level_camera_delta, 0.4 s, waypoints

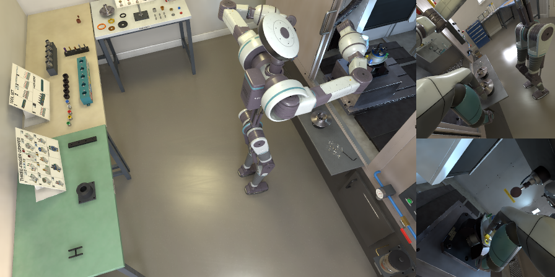R 972 1494 1625, 21 95 -25, 96 -16 22, 43, tips 21 14 153, 21 102 155, 8 54 93. L 532 1592 1706, 4 100 2, -34 -1 94, 19, tips 22 -31 153, 23 -85 155, 9 -55 93. Base. Camera 1805, -4 84 53, 100 5 0

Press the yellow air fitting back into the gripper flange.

R495504498514511501525t500482500i500518500m500500501 L500500500500500500499t500500500i500500500m500500500 B500500500
